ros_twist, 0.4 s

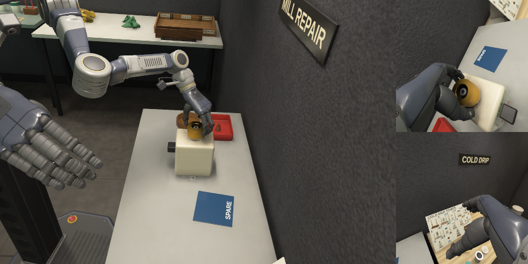R 426 -358 502, 57 25 -78, 69 -67 28, 96, tips 15 -12 123, 21 106 124, 4 106 125, -13 107 122, -28 104 102. L 541 169 194, 0 0 -100, -88 48 0, 71, tips 15 -4 124, 24 -90 126, 6 -90 125, -10 -40 66, -21 -39 59. Base. Camera 632 -660 800, -8 80 -60, 99 15 7

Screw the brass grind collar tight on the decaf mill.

right_twist: {linear: {x: 0.000, y: 0.000, z: 0.000}, angular: {x: 0.00, y: 0.00, z: 0.00}}
right_gripper: {position: 0.096}
right_thumb: {thumb_x: 0.000, thumb_y: 0.000, thumb_z: 0.000}
right_index: {index_x: 0.000, index_y: 0.000, index_z: 0.000}
right_middle: {middle_x: 0.000, middle_y: 0.000, middle_z: 0.000}
right_ring: {ring_x: 0.000, ring_y: 0.000, ring_z: 0.000}
right_little: {little_x: 0.000, little_y: 0.000, little_z: 0.000}
left_twist: {linear: {x: -0.003, y: 0.000, z: -0.004}, angular: {x: 0.00, y: 0.01, z: 1.77}}
left_gripper: {position: 0.071}
left_thumb: {thumb_x: 0.000, thumb_y: 0.000, thumb_z: 0.000}
left_index: {index_x: 0.000, index_y: 0.000, index_z: 0.000}
left_middle: {middle_x: 0.000, middle_y: 0.000, middle_z: 0.000}
left_ring: {ring_x: 0.000, ring_y: 0.000, ring_z: 0.000}
left_little: {little_x: 0.000, little_y: 0.000, little_z: 0.000}
cmd_vel: {linear: {x: 0.000, y: 0.000}, angular: {z: 0.000}}
